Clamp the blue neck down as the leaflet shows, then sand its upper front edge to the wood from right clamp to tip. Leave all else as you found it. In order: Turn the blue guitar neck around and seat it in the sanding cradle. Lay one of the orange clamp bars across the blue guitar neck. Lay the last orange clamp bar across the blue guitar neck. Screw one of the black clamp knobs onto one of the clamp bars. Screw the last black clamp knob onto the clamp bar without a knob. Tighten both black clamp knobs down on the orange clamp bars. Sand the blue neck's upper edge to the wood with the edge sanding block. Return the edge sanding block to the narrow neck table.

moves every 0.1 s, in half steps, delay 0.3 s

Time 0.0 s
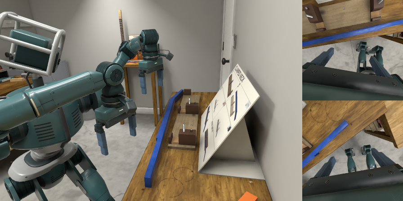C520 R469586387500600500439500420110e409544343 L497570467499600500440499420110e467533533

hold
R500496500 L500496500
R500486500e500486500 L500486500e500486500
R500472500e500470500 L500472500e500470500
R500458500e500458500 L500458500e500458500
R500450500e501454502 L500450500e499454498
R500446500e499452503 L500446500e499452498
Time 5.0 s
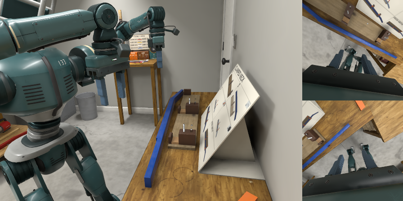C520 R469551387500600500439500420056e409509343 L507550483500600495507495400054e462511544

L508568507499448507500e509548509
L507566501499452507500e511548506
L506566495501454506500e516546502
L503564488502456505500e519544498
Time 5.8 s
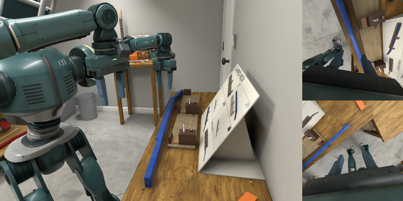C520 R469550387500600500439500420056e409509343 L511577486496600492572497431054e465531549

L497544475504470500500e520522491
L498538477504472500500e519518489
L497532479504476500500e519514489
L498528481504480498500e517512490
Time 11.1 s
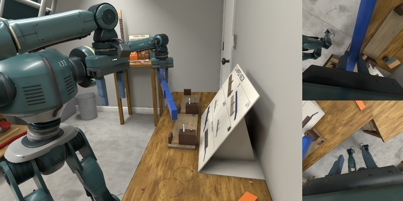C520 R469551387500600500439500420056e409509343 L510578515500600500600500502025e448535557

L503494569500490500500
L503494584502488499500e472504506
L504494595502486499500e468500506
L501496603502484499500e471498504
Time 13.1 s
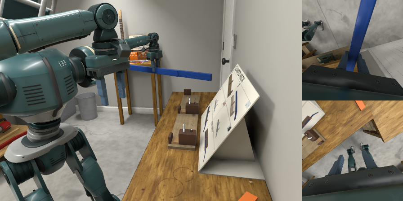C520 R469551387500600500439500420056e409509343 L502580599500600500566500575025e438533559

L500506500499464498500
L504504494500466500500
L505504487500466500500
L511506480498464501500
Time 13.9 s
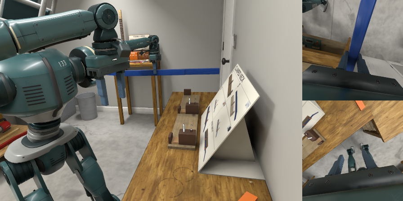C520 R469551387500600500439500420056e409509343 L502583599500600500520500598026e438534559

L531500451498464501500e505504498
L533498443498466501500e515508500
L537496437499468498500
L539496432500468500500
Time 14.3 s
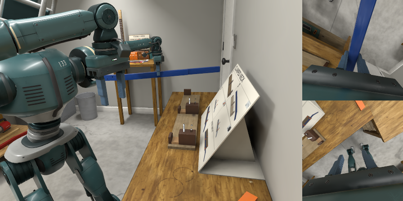C520 R469550387500600500439500420056e409509343 L508585589500600500489500599026e438534559

L541496426498466501500
L541498420498466501500
L541496416500468500500e526506495
L537494411500468500500
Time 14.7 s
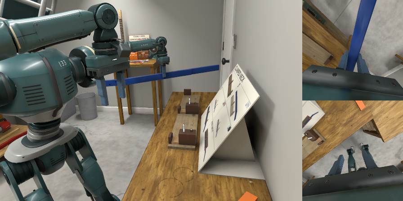C520 R469551387500600500439500420056e409509343 L515585577500600500467500595026e441535558

L534496406498466501500
L527498400498466501500
L522496393498466501500
L514496390498468501500
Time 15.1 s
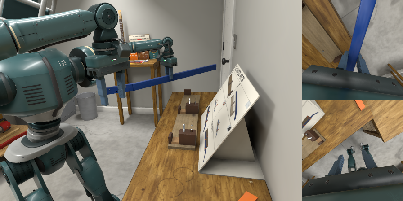C520 R469551387500600500439500420056e409509343 L523585560500600501444499583026e446535557

L506496387498470501500e531512490
L499496386498472501500
L492496385498474501500
L488496387498476501500
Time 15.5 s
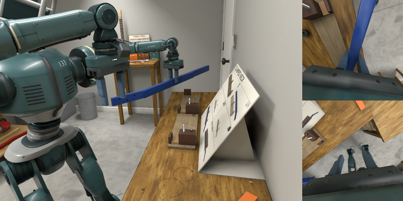C520 R469551387500600500439500420056e409509343 L527585537500600500425500566026e452535555

L486496386498476501500
L484498387498478501500
L482498387498480501500
L480500388499484503500
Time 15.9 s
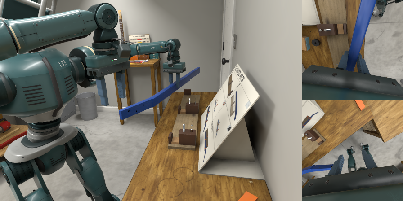C520 R469551387500600500439500420056e409509343 L525585514501600501413500549026e459537553

L482502392499486503500
L486510397498488501500
L489518402498490501500
L491522407498492501500
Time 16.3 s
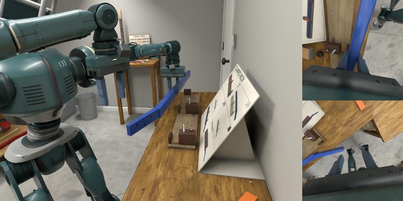C520 R469551387500600500439500420056e409509343 L521585490500600501406500534026e469539547

L497524416498496501500
L506528425498498501500e545516453
L510534436e538512454
L511528456
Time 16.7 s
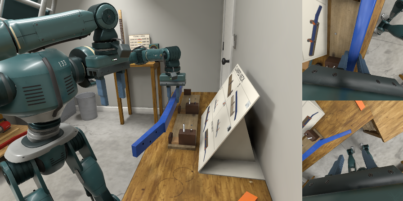C520 R469551387500600500439500420056e409509343 L519590470500600501404500526025e482543538

L506520475
L502508490
hold
hold
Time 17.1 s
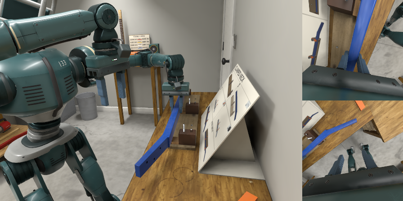C520 R469551387500600500439500420056e409509343 L521597458500600500403500526025e490546528

L500496500
hold
L500500500500498500500
L500504500
L500506500
L500506500
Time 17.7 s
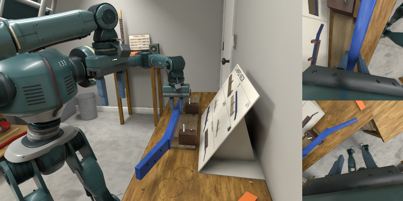C520 R469551387500600500439500420056e409509343 L521598458500600500403500526025e490547527

L500504500
L502504499
L504502498
L505498498
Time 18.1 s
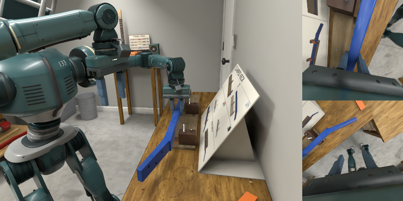C520 R469551387500600500439500420056e409509343 L521599458500600500403500525025e490547527

L507496497
L510496498
L510496498
L510496498
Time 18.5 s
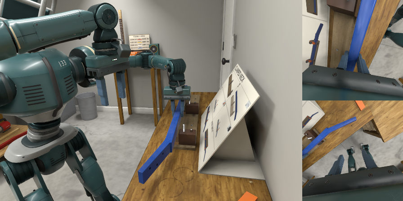C520 R469551387500600500439500420056e409509343 L522600458500600500403500525025e491547527

L510496498
L500496500
hold
hold
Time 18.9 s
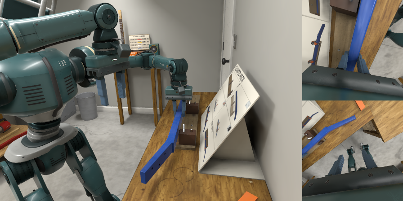C520 R469551387500600500439500420056e409509343 L524600457499600500403499525025e491548526

hold
hold
hold
hold
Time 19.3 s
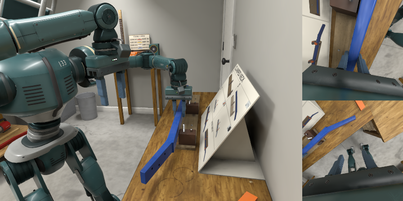C520 R469551387500600500439500420056e409509343 L523600457500600500403500525025e491548526

L498498501
L498500501
L498504501
L498506501
L498508501
L497508499
L499506498
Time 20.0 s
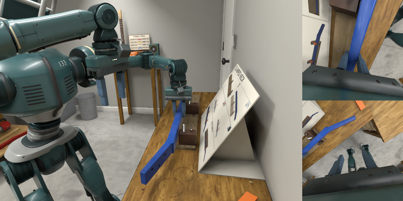C520 R469551387500600500439500420056e409509343 L523601457500600500403500525025e491548526

L500506500
L500506500
L498508501
L500508500
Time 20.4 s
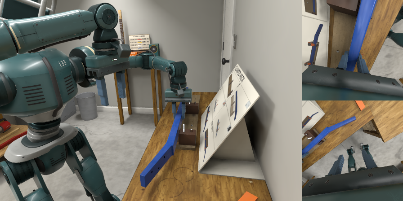C520 R469551387500600500439500420056e409509343 L523603457500600500403500525025e491548526

L500506500
L500506500
L498506501
L500502504
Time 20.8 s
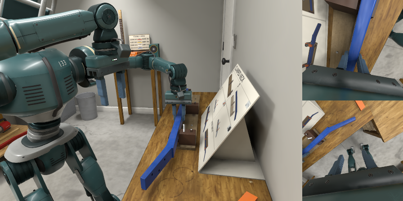C520 R469551387500600500439500420056e409509343 L523606457500600500403500525025e491549526

L501498508
L503498512
L503498512
L503498512
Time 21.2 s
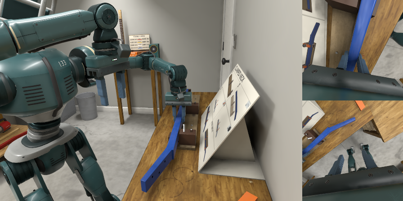C520 R469551387500600500439500420056e409509343 L523607458500600500403500526026e491549526

L500498500
hold
hold
hold
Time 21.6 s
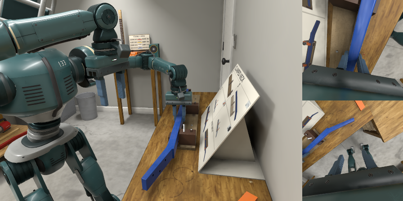C520 R469551386500600501439501420056e409509343 L524607459500600500403500526026e490549527

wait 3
L500498500
L500500500
L500504500500500500520
hold
L498502501498500501500
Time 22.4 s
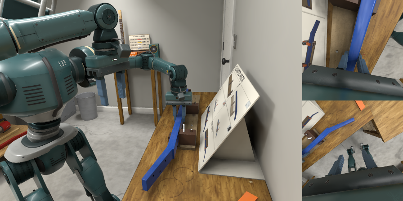C520 R469551387500600500439500420056e409509343 L524607459500600500403500526025e490549527

hold
hold
hold
R482510480500520500496 L499476498
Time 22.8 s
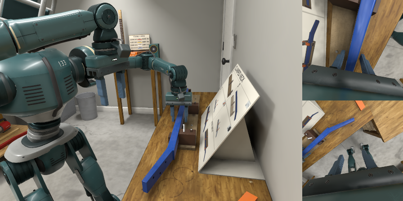C520 R469551387500600500439500420056e409509343 L524607459500600500403500525045e490549527

R462522456500540500500 L500450500
R445534433500558500500 L500426509
R437538423500568500500 L498418521
R433540420500574500500 L496424544
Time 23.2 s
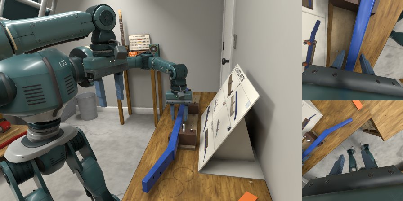C520 R467552384500600500432500426052e408509342 L524604459500600500403500525045e490549527

R431540419500576500500e412510446 L494436564
R431542419500576500500e408512452 L494444575
R434540422500572500500e412516461 L494450575
R443534433501560502500 L496458563
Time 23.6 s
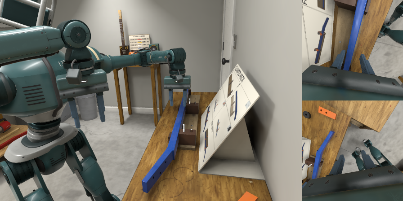C520 R452561366501600500404501474052e388512326 L523587467500600500403500525045e486544533

R458524451501546502500 L497470547
R479512472500526500500 L501484526
R493504490
L500500500
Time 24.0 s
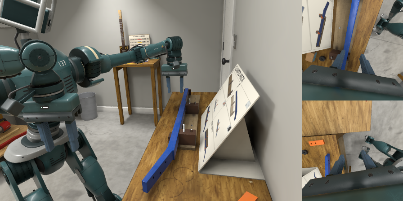C520 R440568353501600501402500518052e372516319 L522578480500600499403500525045e479541540

L500500500
hold
B502503504
B505508512
B508515522
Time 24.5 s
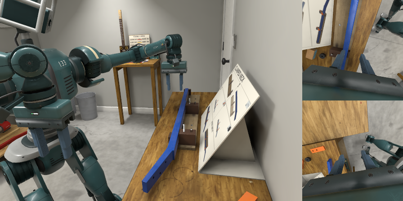C520 R439569351501600500402501521052e371517319 L522577482500600500403500525045e478541541

B511521530
B514526537
B517530543
B518534548
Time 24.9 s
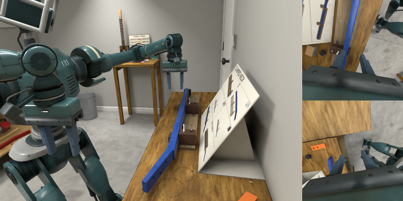C520 R445569354501600501402501518052e378517320 L524577487500600500403500522045e478541545

B519536552
B520538554
B520538555
B520538554
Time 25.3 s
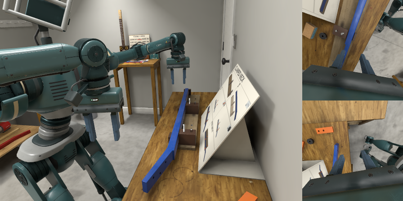C520 R472569371501600501400501504052e414516329 L531577513500600500400500508045e477541567

B519536551
R498500501 B517533547
B515529542
B513524536
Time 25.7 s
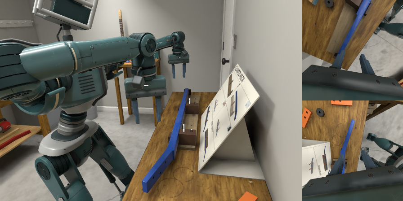C520 R495569391500600501400501490052e440516340 L534577541500600500400500495045e474541584

B511519528
B508513520
R499500498500500500500 B504507511
hold
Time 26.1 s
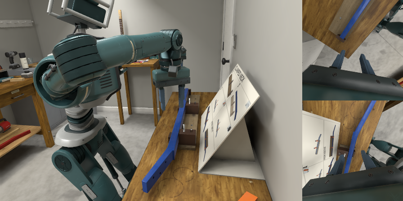C520 R513569412500600501402501478052e465516354 L534578565500600500402500482045e469541600

hold
hold
hold
hold
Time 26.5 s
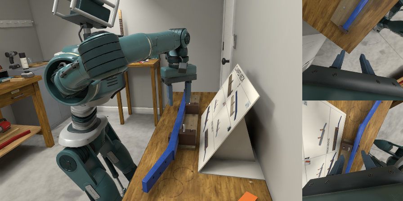C520 R518569419500600500403500474052e473516359 L533577572500600500402500478045e466541605

hold
hold
R494510476500518500500
R488520449500538500500
